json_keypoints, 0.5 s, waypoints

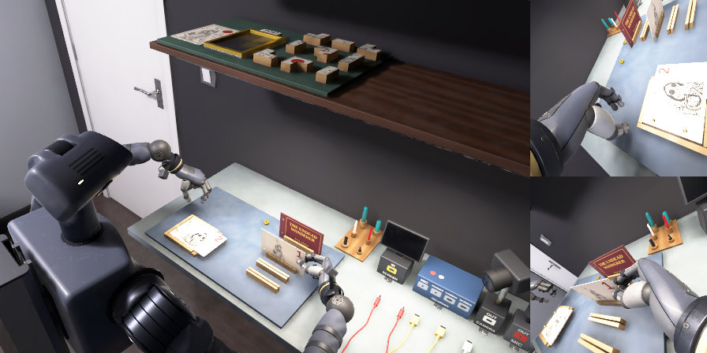R 581 -170 80, -9 96 -25, 100 9 0, 0, tips 15 43 123, 24 54 125, 7 55 125, -10 40 61, -20 40 55. L 526 273 101, 0 0 -100, -77 64 0, 32, tips 15 -23 125, 24 -70 125, 6 -70 125, -10 -40 67, -21 -39 59. Base. Camera -145 -678 1002, 60 56 -57, 69 -72 3
{"right": {"points": [591.5, -285.3, 110.1, 570.9, -170.7, 79.5, 590.9, -168.9, 79.6], "thumb": [15.3, 43.0, 123.2], "index": [23.8, 54.0, 125.1], "middle": [6.6, 54.9, 125.3], "ring": [-9.5, 40.0, 61.2], "little": [-20.5, 39.6, 55.1]}, "left": {"points": [525.5, 273.3, 221.5, 505.9, 290.0, 101.4, 545.9, 256.5, 101.5], "thumb": [15.0, -22.9, 124.7], "index": [23.9, -69.9, 125.2], "middle": [6.0, -70.4, 124.8], "ring": [-9.9, -40.3, 66.5], "little": [-21.0, -39.2, 59.3]}, "base": [0.0, 0.0, 0.000]}

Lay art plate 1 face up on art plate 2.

{"right": {"points": [590.9, -284.9, 180.4, 570.1, -170.3, 149.9, 590.3, -168.4, 149.9], "thumb": [17.3, 58.4, 116.6], "index": [21.7, 45.1, 121.6], "middle": [5.6, 45.2, 120.4], "ring": [-10.4, 40.9, 56.9], "little": [-20.9, 40.6, 51.4]}, "left": {"points": [525.1, 273.3, 221.7, 505.5, 290.0, 101.6, 545.6, 256.4, 101.8], "thumb": [15.2, -23.5, 125.0], "index": [23.9, -70.0, 125.2], "middle": [5.9, -70.5, 124.9], "ring": [-9.9, -40.4, 66.7], "little": [-21.5, -39.1, 58.9]}, "base": [-0.2, 0.0, 0.000]}
